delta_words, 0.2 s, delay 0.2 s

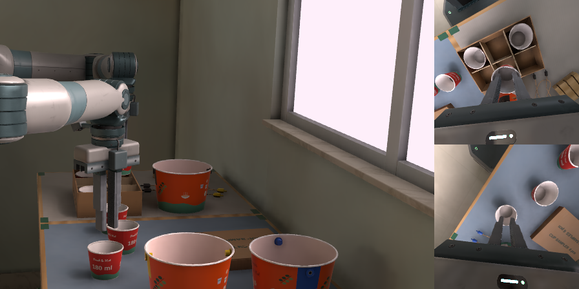R -205 443 1283, 1 100 0, 70 -1 71, 18. L -249 426 1792, 0 100 0, 0 0 100, 32. Base. Camera 557, 1 21 98, 100 -5 0

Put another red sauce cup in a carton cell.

R down 17 tipaway 0 L down 24 away 1 open 3 B500500500
